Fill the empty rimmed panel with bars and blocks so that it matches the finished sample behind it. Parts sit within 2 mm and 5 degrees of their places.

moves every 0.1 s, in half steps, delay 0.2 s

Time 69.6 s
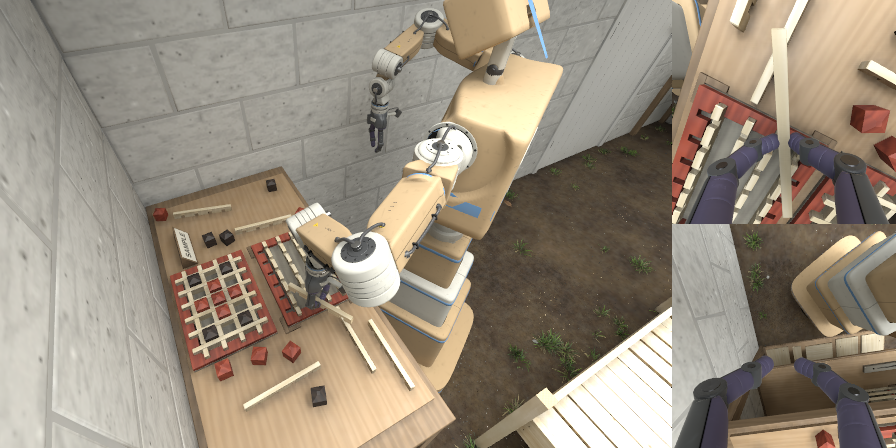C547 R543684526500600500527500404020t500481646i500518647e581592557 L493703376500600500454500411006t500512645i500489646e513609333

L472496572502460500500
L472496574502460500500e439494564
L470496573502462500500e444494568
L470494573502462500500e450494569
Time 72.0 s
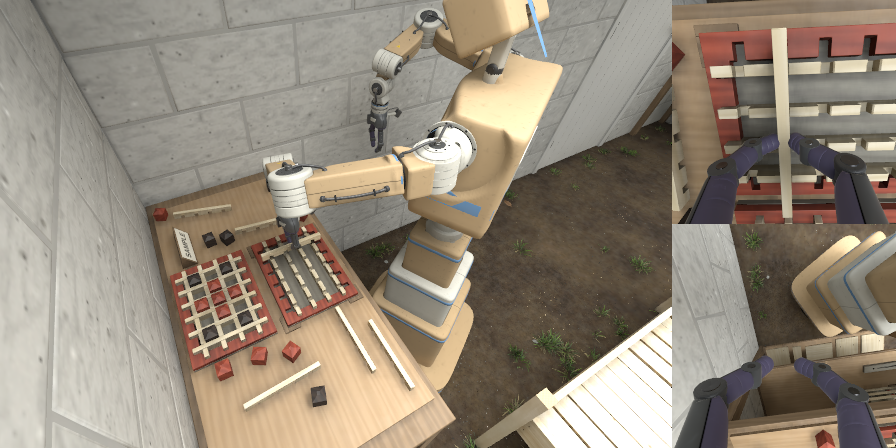C547 R543684526500600500527500404020t500481646i500518647e581592557 L471712429500600502547501412006t500512645i500489646e484615383

L502508498
L504508501
L504508501
L502508500
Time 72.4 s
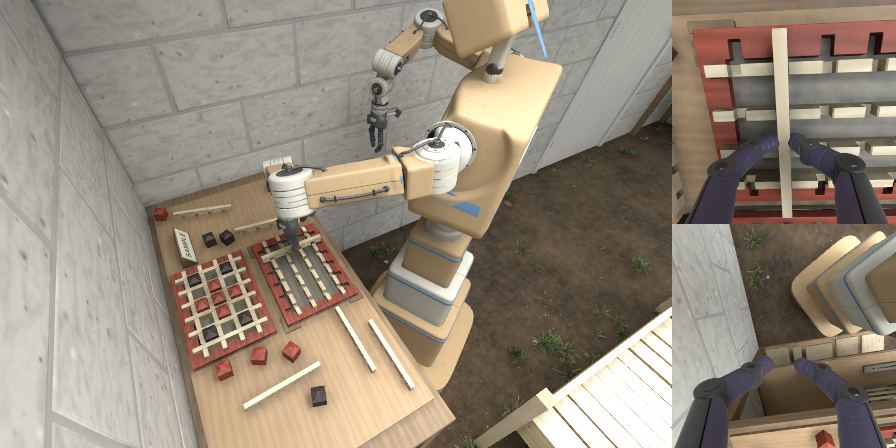C547 R543684526500600500527500404020t500481646i500518647e581592557 L471714428500600502547501412006t500512645i500489646e484616383

L502508500
L504508501
L504508501
L504508501
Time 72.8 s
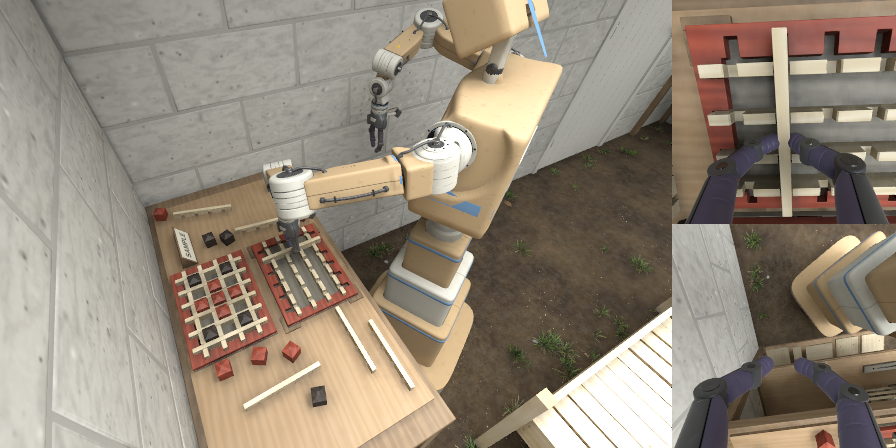C547 R543684526500600500527500404020t500481646i500518647e581592557 L471717429500600502547501412006t500512645i500489646e484618384

L502504500
L502500500
hold
hold
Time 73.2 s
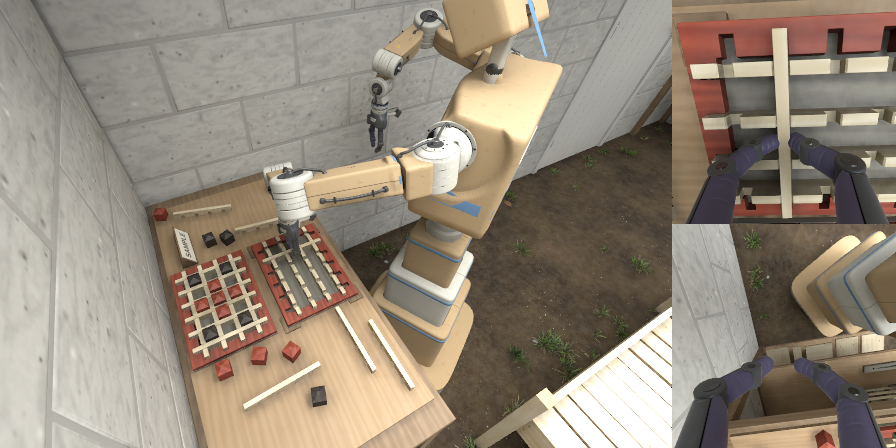C547 R543684526500600500527500404020t500481646i500518647e581592557 L471718429500600502547501412005t500512645i500489646e484619384

Lt500487494i500519492
Lt500496498i500506498
Lt500501500i500499500
Lt500503500i500497500
Lt500505500i500495500
Lt500506500i500494500
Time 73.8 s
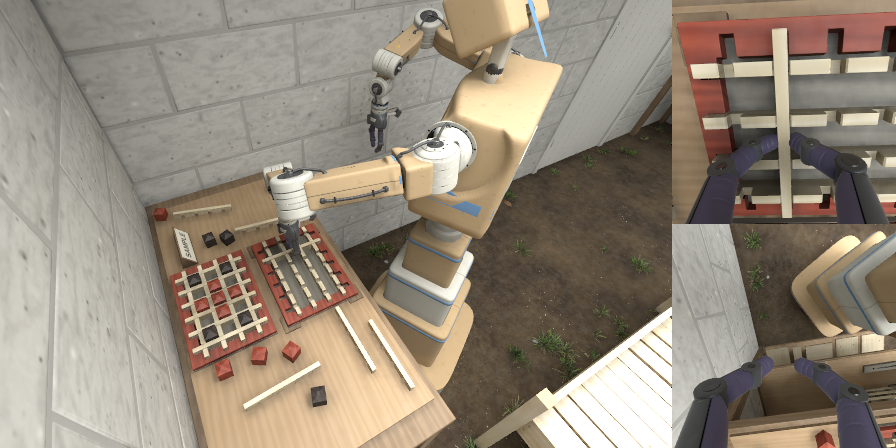C547 R543684526500600500527500404020t500481646i500518647e581592557 L471718429500600502547502412009t500513646i500487646e484619384

Lt500504500
Li500498500
hold
hold
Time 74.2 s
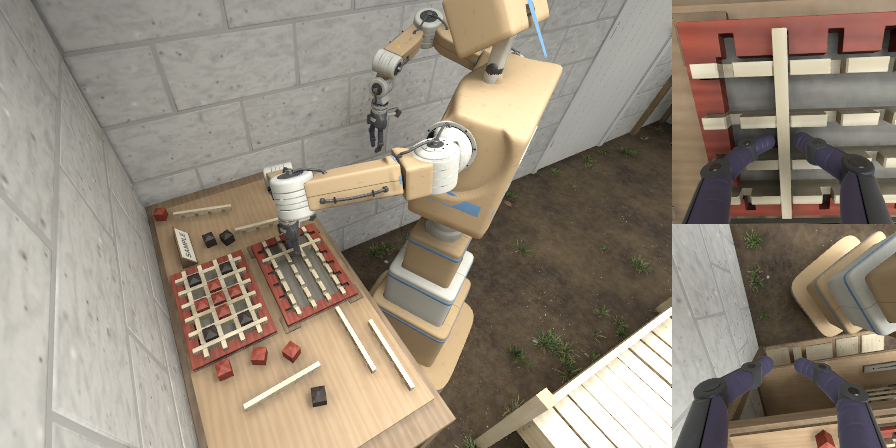C547 R543684526500600500527500404020t500481646i500518647e581592557 L471719429500600502547501412020t500519646i500482646e484619384

L502490498
L502470498
L504452493
L504442470
L505444442
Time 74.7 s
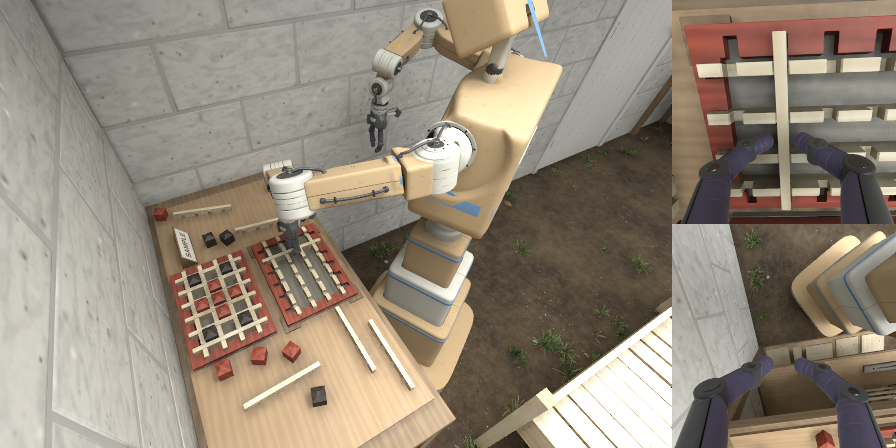C547 R543684526500600500527500404020t500481646i500518647e581592557 L471713428500600502547502412020t500519646i500482646e484616382

L506458415
L508476399
L507486393498498500500
L506494391
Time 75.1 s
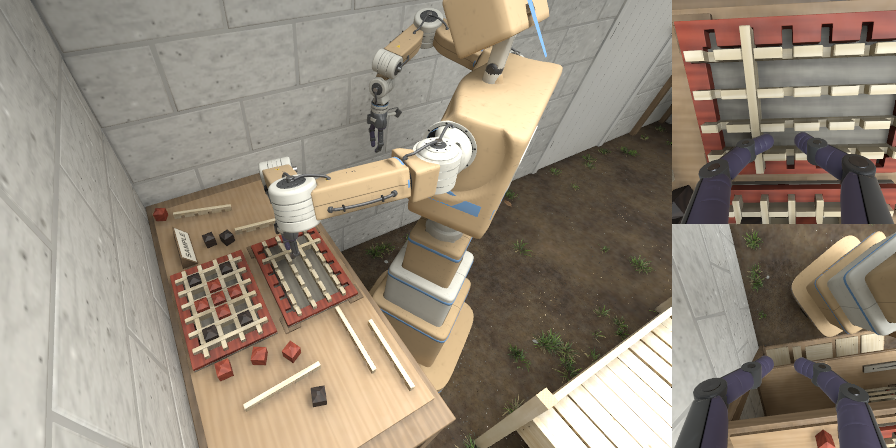C547 R543684525500600500527500404020t500481646i500518647e581592557 L471705411500600502547502412020t500519646i500482646e488611365

L507498393
L507498393
L507496393498498500500
L507496393
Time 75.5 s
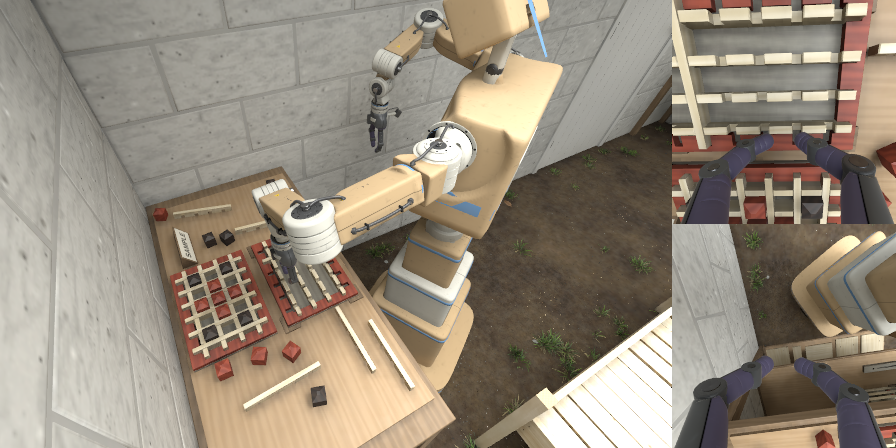C547 R543684526500600500527500404020t500481646i500518647e581592557 L471705388500600502548502412020t500519646i500482646e498610347

L505498393
L505498393
L505496393498498500500
L507496393
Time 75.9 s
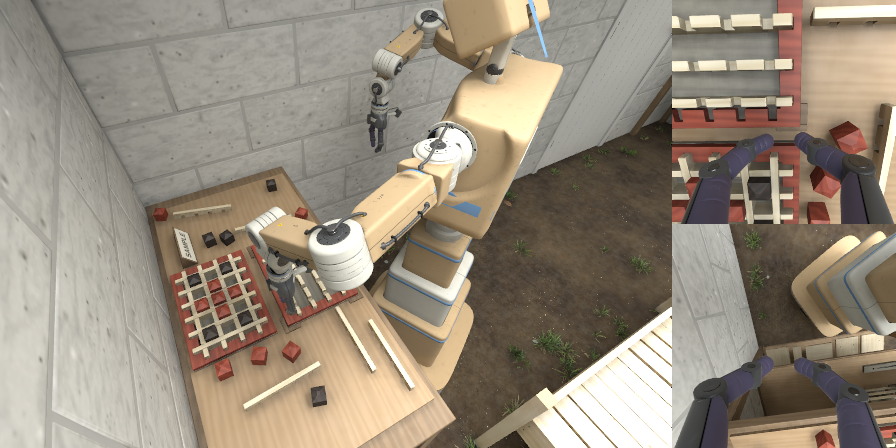C547 R543684525500600500527500404020t500481646i500518647e581592557 L472705364500600502549501413020t500519646i500482646e510609335

L507498393e536502477
L506498397e528504484
L505500401498498502500e517502489
L505504411e507502495
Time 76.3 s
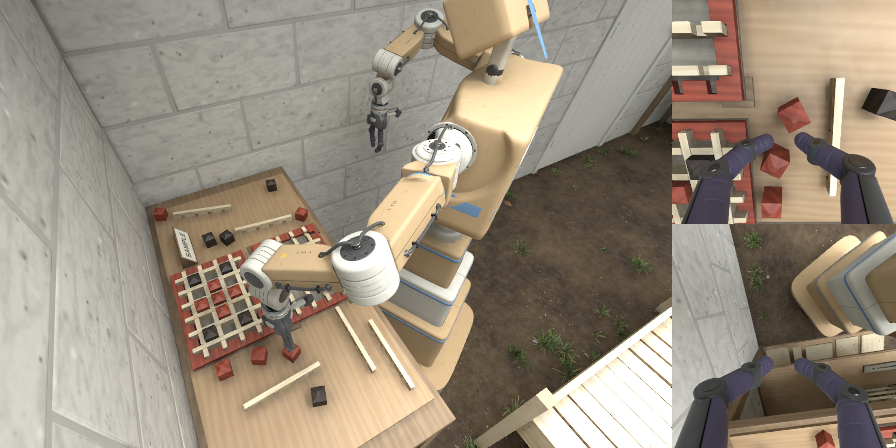C547 R543684526500600500527500404020t500481646i500518647e581593557 L473705341501600501549501413020t500519646i500482646e518609329

L505510429
L505512450
L504506474
hold
